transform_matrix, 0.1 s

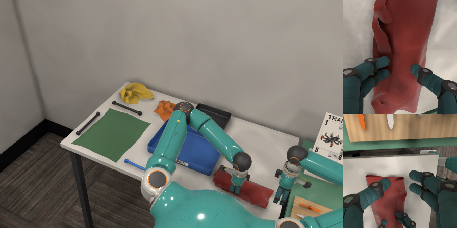R 361 -189 100, 0 0 -100, -100 1 0, 29, tips 0 -24 145, 12 23 147, -12 23 147. L 396 -16 34, 33 -1 -94, 94 -3 33, 33, tips 0 26 145, 12 -25 146, -12 -25 147. Base. Camera -567 -84 1163, 71 29 -64, 42 -91 5
right matrix: -0.012 -1.000 -0.004 0.361 -1.000 0.012 0.001 -0.189 -0.001 0.004 -1.000 0.100; gripper: 0.029; thumb: 0.000 -0.024 0.145; index: 0.012 0.023 0.147; middle: -0.012 0.023 0.147
left matrix: 0.028 0.944 0.329 0.396 1.000 -0.028 -0.007 -0.016 0.003 0.329 -0.944 0.034; gripper: 0.033; thumb: 0.000 0.026 0.145; index: 0.012 -0.025 0.146; middle: -0.012 -0.025 0.147
base: 0.000 0.000 0.000

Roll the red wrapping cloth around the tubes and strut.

right matrix: -0.013 -1.000 -0.005 0.361 -1.000 0.013 -0.001 -0.190 0.001 0.005 -1.000 0.101; gripper: 0.030
left matrix: 0.028 0.944 0.328 0.396 1.000 -0.027 -0.008 -0.016 0.002 0.328 -0.945 0.032; gripper: 0.034
